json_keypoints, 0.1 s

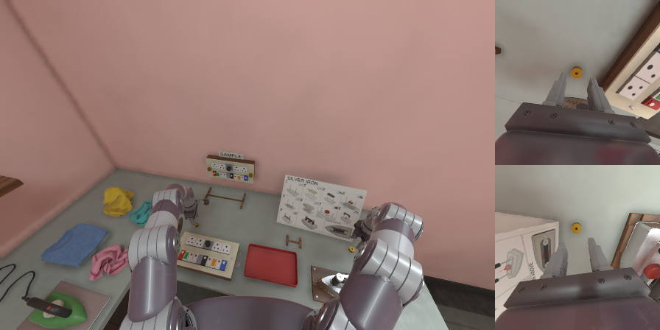R 431 -534 98, 1 1 -100, -100 -5 -1, 41. L 557 316 70, 1 0 -100, -100 -7 -1, 41. Base. Camera 29 0 914, 77 2 -64, 2 -100 0
{"right": {"points": [430.3, -534.6, 217.7, 461.2, -532.2, 97.8, 400.6, -535.3, 97.5]}, "left": {"points": [555.8, 316.2, 189.5, 526.4, 314.1, 69.3, 586.9, 318.2, 69.7]}, "base": [0.0, 0.0, 0.000]}

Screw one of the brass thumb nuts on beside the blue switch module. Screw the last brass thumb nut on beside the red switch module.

{"right": {"points": [430.3, -544.5, 191.4, 461.2, -543.0, 71.5, 400.6, -546.4, 71.2]}, "left": {"points": [556.2, 316.0, 189.4, 526.6, 314.0, 69.2, 587.1, 317.9, 69.6]}, "base": [0.1, 0.0, 0.000]}
